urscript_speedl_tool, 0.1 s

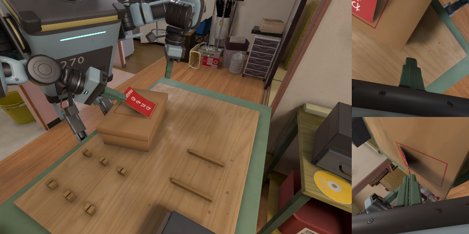R -164 321 474, 73 58 36, -65 75 13, 0. L -19 313 630, -16 99 -3, -13 1 99, 0. Base. Camera 477, 2 64 77, 100 -4 0

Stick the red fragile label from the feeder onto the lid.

speedl(in_tool([0.016, 0.089, 0.034, 0.00, 0.00, 0.00]), a=5) # right
rq_move(255) # right
speedl(in_tool([0.072, -0.189, 0.041, 0.10, 0.44, -0.42]), a=5) # left
rq_move(254) # left
set_base([0.000, 0.000, 0.00])
